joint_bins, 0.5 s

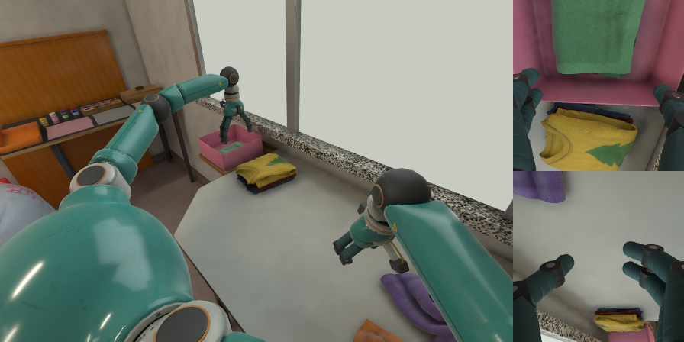R joints 118 98 -67 122 -73 75 76, 485 -239 128, 22 26 -94, -91 39 -10, 50, tips 0 -34 145, 12 33 146, -12 33 146. L joints 131 74 -92 51 -75 95 6, 642 438 124, 0 0 -100, 100 1 0, 118, tips 0 68 147, 12 -68 148, -12 -68 148. Torso joints 275. Base. Camera 106 -402 598, 49 67 -56, 77 -63 -8

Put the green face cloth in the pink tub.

128 128 128 128 128 128 128 101 128 128 128 128 128 128 128 128 128 126 123 129 118 128 127 123 201 128 122 128 128 135 128 128 134 128 128 128 128 128
